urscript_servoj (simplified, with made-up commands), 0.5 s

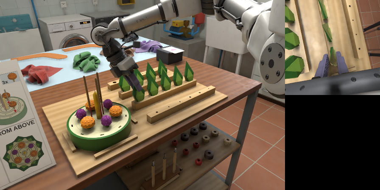R joints 35 103 -108 94 -75 100 -39, 708 4 928, -29 -36 -88, -95 1 31, 21. Torso joints 678. Base. Camera 153 367 1273, 71 -50 -50, -59 -81 -3
servoj([0.6161, 1.8044, -1.8822, 1.6459, -1.3170, 1.7369, -0.6720])
rq_move(207)
set_torso([0.678])
set_base([0.000, 0.000, 0.0000])

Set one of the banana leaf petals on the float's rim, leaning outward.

servoj([0.6229, 1.8279, -1.8623, 1.6503, -1.2962, 1.7550, -0.6760])
rq_move(254)
set_base([0.000, 0.000, 0.0003])
